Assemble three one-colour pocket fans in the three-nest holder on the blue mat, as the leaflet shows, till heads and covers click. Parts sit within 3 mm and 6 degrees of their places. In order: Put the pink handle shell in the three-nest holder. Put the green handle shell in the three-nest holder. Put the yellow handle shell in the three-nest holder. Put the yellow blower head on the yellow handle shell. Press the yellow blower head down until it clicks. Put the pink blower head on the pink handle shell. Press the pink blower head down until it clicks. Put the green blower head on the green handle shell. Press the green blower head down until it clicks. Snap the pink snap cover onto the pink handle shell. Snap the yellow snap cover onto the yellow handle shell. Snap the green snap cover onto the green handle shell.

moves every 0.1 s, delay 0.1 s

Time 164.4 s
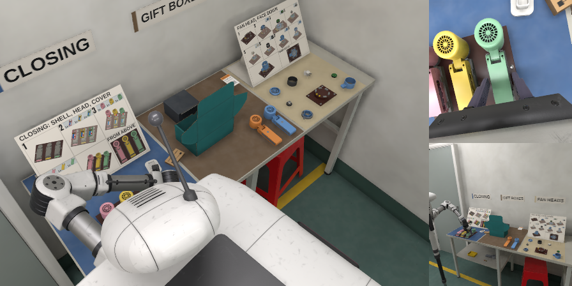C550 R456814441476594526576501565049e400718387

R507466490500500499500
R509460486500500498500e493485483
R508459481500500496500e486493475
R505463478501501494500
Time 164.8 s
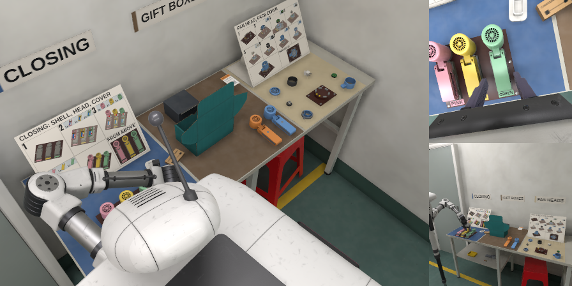C550 R459801437478594527576500565056e399711382

R502475479501501493500
R500487482501501493500
R499496489
R499500496500500498500
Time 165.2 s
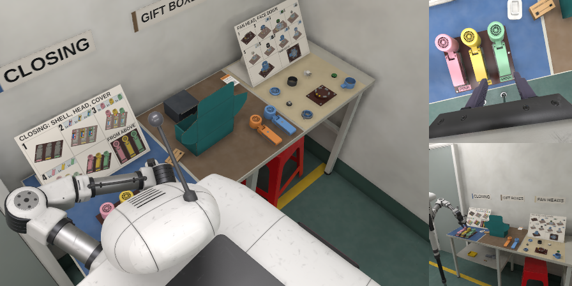C550 R461790429487595528576491564056e392709369

hold
R500500500
hold
hold
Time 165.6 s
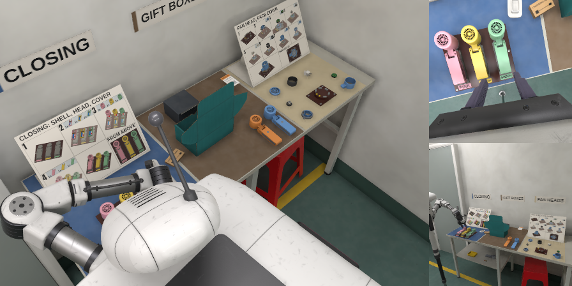C550 R460789428489595528576490564056e391709367

hold
hold
hold
hold
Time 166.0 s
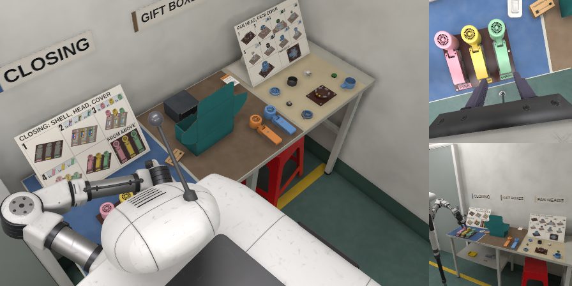C550 R460789427489595528576490564056e391709367

hold
hold
hold
hold
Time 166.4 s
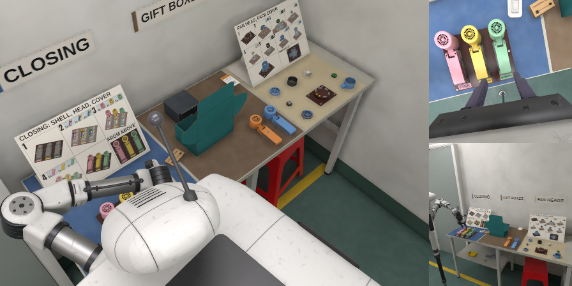C550 R460789427489595528576490564056e391709367

done
